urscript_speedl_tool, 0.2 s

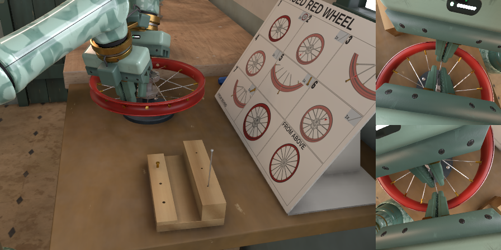R -107 331 667, 11 94 33, 95 0 -31, 3. L -93 328 702, -6 91 -41, -94 8 32, 10. Base. Camera 406, 2 50 87, 100 -3 0

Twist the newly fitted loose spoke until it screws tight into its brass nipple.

speedl(in_tool([0.000, 0.000, 0.000, 0.00, 0.00, 0.00]), a=5) # right
rq_move(255) # right
speedl(in_tool([-0.001, 0.007, -0.001, -1.72, -0.02, -1.26]), a=5) # left
rq_move(231) # left
set_base([0.000, 0.000, 0.00])
